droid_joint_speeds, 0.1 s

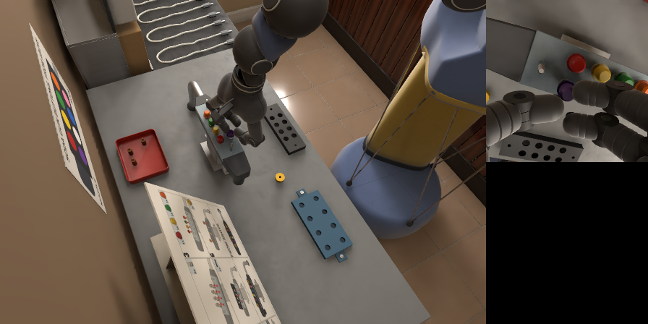R joints -16 132 -4 112 -61 23 -121, 572 -663 156, -7 -14 -99, -43 -89 16, 2, tips 0 -14 158, 15 14 161, -15 8 158. Torso joints 580. Base. Camera 992 -527 769, -49 -12 -86, -34 94 6

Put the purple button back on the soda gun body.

[0.05, -0.07, -0.03, 0.00, 0.02, 0.01, 0.02, 1.00, 0.000, 0.000, 0.000, 0.000, 0.000, 0.000, 0.000, 0.000, 0.000, 0.000, 0.000, 0.000, 0.00]
